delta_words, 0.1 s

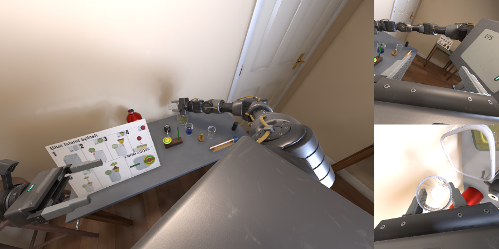R -96 568 697, -79 38 47, 5 82 -58, 51. L -245 329 112, 93 7 35, 35 -34 -87, 110. Base. Head -42 48. Camera 718, 0 74 67, 100 0 0

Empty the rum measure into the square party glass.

R left 2 tipnear 1 tipright 10 close 6 L right 0
